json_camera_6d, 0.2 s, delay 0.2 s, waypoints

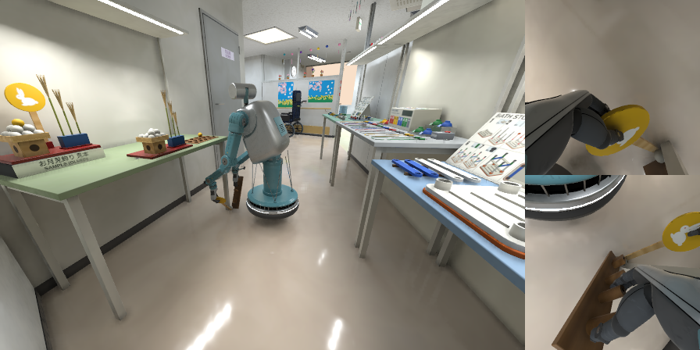R -256 68 1957, 8 37 93, -23 91 -35, 75, tips 14 2 125, 21 93 127, 3 91 127. L -399 218 1704, 27 46 85, 6 -89 46, 4, tips 15 -38 125, 21 -56 125, 3 -56 125. Base. Camera 1036, -1 -93 -37
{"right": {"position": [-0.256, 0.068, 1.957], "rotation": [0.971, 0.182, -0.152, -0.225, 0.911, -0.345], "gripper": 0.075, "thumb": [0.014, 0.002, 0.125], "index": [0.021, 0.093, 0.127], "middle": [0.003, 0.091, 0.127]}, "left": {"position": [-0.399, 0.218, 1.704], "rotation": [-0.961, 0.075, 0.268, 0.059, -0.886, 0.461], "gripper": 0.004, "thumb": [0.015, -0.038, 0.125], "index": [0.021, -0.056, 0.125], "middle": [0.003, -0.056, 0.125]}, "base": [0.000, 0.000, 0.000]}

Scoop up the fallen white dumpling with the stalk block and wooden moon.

{"right": {"position": [-0.255, 0.070, 1.957], "rotation": [0.972, 0.190, -0.141, -0.228, 0.908, -0.351], "gripper": 0.060, "thumb": [0.015, 0.030, 0.124], "index": [0.019, 0.079, 0.127], "middle": [0.005, 0.075, 0.125]}, "left": {"position": [-0.397, 0.217, 1.703], "rotation": [-0.959, 0.062, 0.275, 0.071, -0.891, 0.449], "gripper": 0.000, "thumb": [0.014, -0.058, 0.117], "index": [0.020, -0.044, 0.120], "middle": [0.004, -0.049, 0.122]}, "base": [-0.001, 0.000, 0.000]}
